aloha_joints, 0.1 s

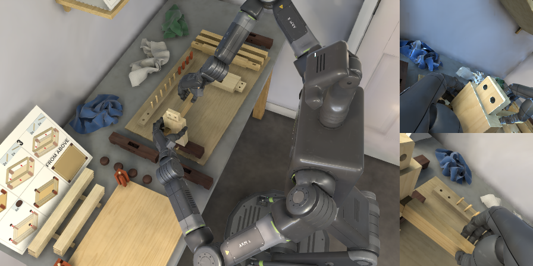R joints -50 140 34 120 55 -49 102, 477 -224 135, 0 0 -100, 99 -16 0, 15, tips 16 32 124, 22 62 125, 4 61 125, -12 60 121, -28 59 109. L joints 47 28 -57 94 87 -26 44, 493 -77 159, -24 -93 -27, -97 25 -1, 74, tips 16 -2 124, 21 -91 126, 5 -92 125, -12 -92 122, -28 -90 109. Torso joints 288. Base. Camera 183 617 1223, 16 -53 -83, -97 -25 -3
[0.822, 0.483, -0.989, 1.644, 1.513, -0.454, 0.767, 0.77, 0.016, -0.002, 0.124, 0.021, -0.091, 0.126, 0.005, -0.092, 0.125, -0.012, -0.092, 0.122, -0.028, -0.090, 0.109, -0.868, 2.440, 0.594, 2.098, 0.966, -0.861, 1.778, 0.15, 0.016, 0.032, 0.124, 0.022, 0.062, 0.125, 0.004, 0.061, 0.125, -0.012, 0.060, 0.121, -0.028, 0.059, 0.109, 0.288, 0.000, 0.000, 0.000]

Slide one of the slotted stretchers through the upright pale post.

[0.818, 0.481, -0.991, 1.636, 1.521, -0.457, 0.753, 0.62, 0.013, -0.035, 0.121, 0.020, -0.073, 0.126, 0.004, -0.082, 0.124, -0.012, -0.088, 0.122, -0.028, -0.090, 0.109, -0.897, 2.435, 0.637, 2.091, 0.972, -0.890, 1.765, 0.00, 0.017, 0.051, 0.117, 0.021, 0.051, 0.121, 0.005, 0.056, 0.123, -0.012, 0.058, 0.121, -0.028, 0.059, 0.109, 0.289, 0.000, 0.000, 0.000]
